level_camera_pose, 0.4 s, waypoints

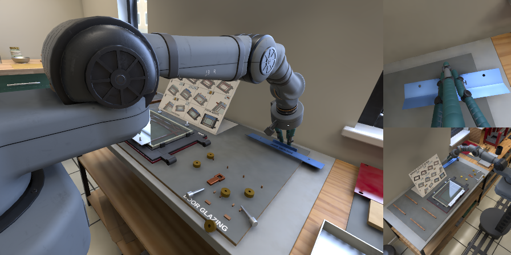R 415 346 675, 42 81 41, 90 -29 -33, 24. Base. Camera 385, 3 43 90, 100 -7 0
R604586419542581541590471467024 B500500500

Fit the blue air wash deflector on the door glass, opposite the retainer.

R593588408527593527594481471025
